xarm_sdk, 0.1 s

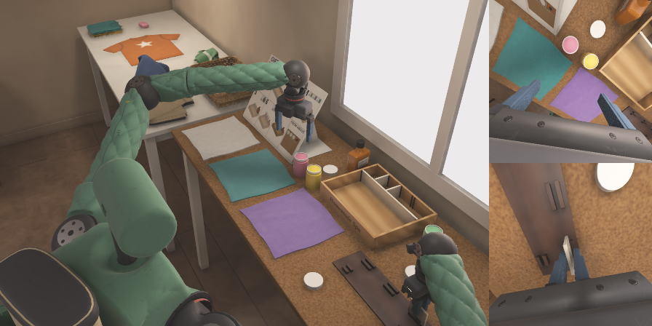R 543 -495 46, 0 0 -100, 91 -41 0, 13. L 797 82 230, 0 0 -100, 0 -100 0, 110. Base. Camera -282 -662 1057, 60 54 -59, 65 -76 -4
right.set_servo_cartesian([543.2, -495.3, 46.3, -179.9, 0.0, 65.6])
right.set_gripper_position(103)
left.set_servo_cartesian([797.0, 81.6, 230.4, -179.8, 0.1, 0.0])
left.set_gripper_position(850)
base.move(0.0, 0.0, 0.0)

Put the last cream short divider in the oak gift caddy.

right.set_servo_cartesian([543.2, -495.3, 46.3, -180.0, 0.0, 65.6])
right.set_gripper_position(0)
left.set_servo_cartesian([796.9, 81.7, 230.4, -179.9, 0.1, 0.0])
